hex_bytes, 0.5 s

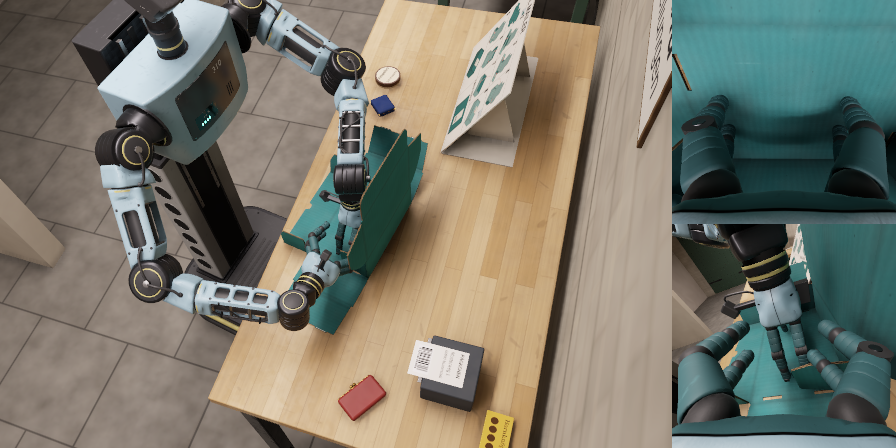R -115 1213 735, 43 20 88, 84 27 -47, 70, tips 19 -43 129, 19 43 129, -19 35 129, -19 -43 129. L -78 1305 811, 0 100 0, 48 0 88, 112, tips 18 66 131, 19 -66 131, -19 -66 131, -19 67 131. Base. Camera 2119, -9 84 54, 99 10 0

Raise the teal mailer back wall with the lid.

7FA7FB8028077F27FB5FD80080080080080080080087B80B80080080081983672080080080056F80571D8268009AB82C80098A82C800667828800800800
